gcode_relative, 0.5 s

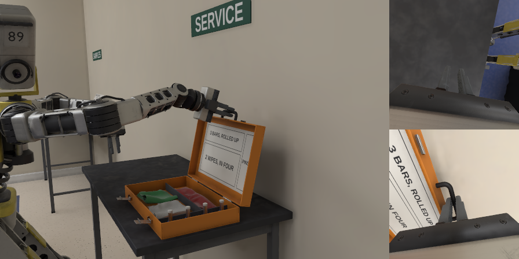R 707 -323 313, 94 1 -33, 33 -1 94, 10. L 426 226 106, 1 -37 -93, -100 3 -2, 19. Base. Camera 64 -1391 450, 42 89 -16, 90 -43 -3

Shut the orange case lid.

T1 G91 G1 X-48.3 Y0.0 Z11.0 A0.1 B5.8 C0.1 S7.3
